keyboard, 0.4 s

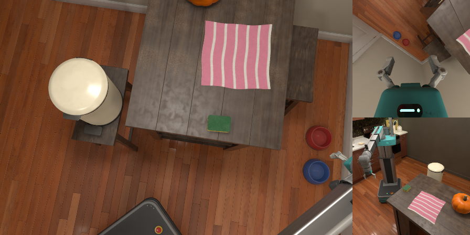R 496 877 -8, 0 100 0, -59 0 81, 70. Camera 1203, 0 99 16, 100 0 0

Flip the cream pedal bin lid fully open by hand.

> a13 w8 i1 q3 l1 x40
